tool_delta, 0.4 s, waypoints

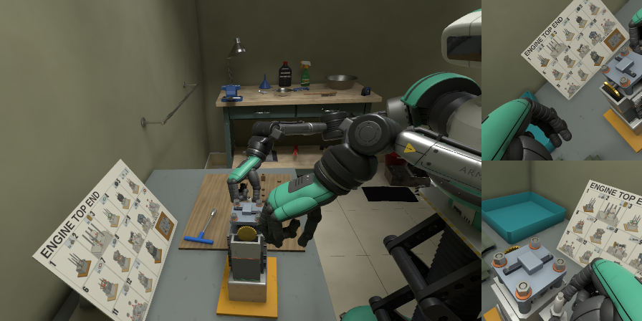R 4 440 605, 18 88 -44, -92 0 -38, 5, tips 15 33 124, 15 62 126, 6 43 74, -10 40 66, -22 39 59. L 71 332 366, 2 100 0, 98 -2 -22, 24, tips 15 -28 124, 24 -66 125, 6 -67 125, -10 -40 66, -21 -39 59. Base. Camera 646, -2 44 90, 100 4 0

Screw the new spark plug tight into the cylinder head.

R499498503466499566495t501513495i502486494m500500495r500500495l501500496 L499500500500500500499t500500500r500500500l500500500 B500500500
